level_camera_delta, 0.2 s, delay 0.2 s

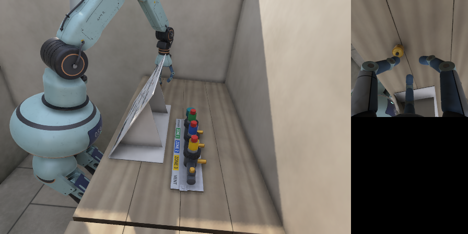R -38 453 1113, 0 100 -1, 66 -1 -75, 48, tips 0 -32 146, 28 16 146, -28 16 147. Base. Camera 521, 4 53 85, 100 -8 0

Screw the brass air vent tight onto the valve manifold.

R478508528501483501500t500500500i501500500m500500500
